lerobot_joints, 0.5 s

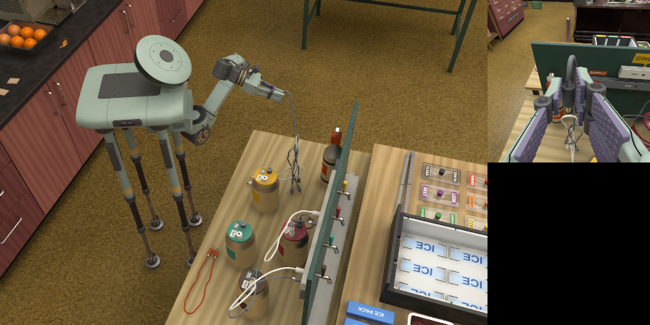R joints -43 124 29 109 98 100 -61, 604 -170 579, 89 -25 -37, -27 -96 0, 16. Torso joints 540. Base. Camera 450 -1636 1822, 0 67 -75, 100 -4 -4
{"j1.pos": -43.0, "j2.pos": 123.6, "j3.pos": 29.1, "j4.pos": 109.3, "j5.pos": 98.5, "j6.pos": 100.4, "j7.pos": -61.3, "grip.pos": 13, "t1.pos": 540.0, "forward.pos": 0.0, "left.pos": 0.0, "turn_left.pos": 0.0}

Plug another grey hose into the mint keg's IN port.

{"j1.pos": -45.4, "j2.pos": 118.7, "j3.pos": 24.6, "j4.pos": 109.6, "j5.pos": 98.5, "j6.pos": 98.2, "j7.pos": -54.5, "grip.pos": 0, "t1.pos": 540.1, "forward.pos": 0.0, "left.pos": 0.0, "turn_left.pos": 0.0}
